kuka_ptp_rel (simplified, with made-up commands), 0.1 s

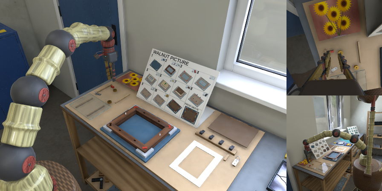R joints -24 43 14 53 -1 70 37, 736 318 877, 0 -1 -100, -21 -98 1, 27. Torso joints 80. Camera -37 -628 1597, 61 54 -58, 66 -75 -2

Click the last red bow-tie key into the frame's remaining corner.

PTP_REL {A1 -0.18, A2 0.73, A3 0.02, A4 -0.44, A5 -0.13, A6 -0.13, A7 -0.85}
